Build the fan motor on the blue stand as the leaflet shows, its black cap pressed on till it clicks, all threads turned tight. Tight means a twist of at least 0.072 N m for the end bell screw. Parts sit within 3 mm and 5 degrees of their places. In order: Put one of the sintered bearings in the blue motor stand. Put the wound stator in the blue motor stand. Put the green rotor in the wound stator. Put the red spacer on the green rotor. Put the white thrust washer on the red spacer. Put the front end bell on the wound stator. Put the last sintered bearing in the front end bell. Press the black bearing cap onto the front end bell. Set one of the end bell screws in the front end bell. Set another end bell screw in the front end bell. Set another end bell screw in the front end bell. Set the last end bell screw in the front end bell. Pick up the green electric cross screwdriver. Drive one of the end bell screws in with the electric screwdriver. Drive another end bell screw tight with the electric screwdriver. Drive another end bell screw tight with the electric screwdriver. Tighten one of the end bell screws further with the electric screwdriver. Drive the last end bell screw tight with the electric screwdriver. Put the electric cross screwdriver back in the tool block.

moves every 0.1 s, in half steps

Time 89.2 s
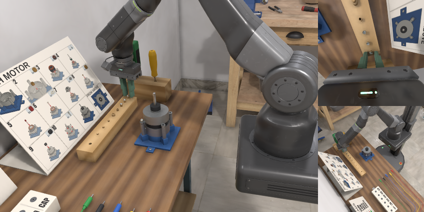C530 R461628493500600500414500551020e506502447

R501498498502500501480
hold
hold
hold
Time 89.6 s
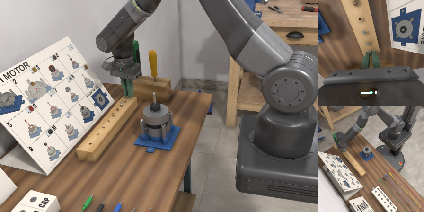C530 R460628493499600500414499551008e506502447

R501498498
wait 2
R501488498
R501476498
R501456498
R504440495500498500500
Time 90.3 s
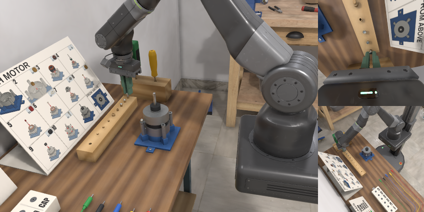C530 R460623493499600500414499551008e508500446

R511450481498490499500
R520456464498480499500
R530464447500472500500
R538474435500466500500
